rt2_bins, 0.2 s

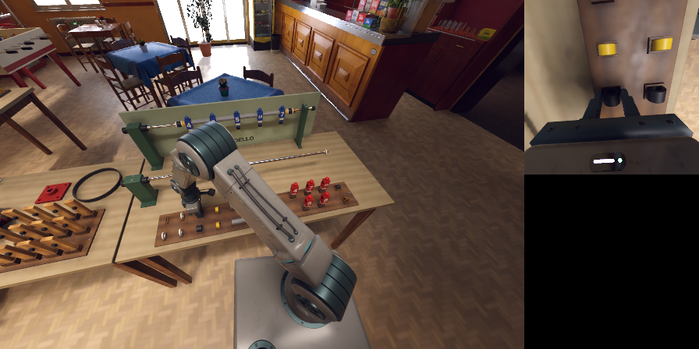R 421 398 29, 0 -1 -100, -99 -13 1, 34. Base. Camera 1 144 765, 65 -6 -76, -9 -100 0

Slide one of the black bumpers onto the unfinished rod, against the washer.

0 128 128 127 128 128 128 176 128 128 128
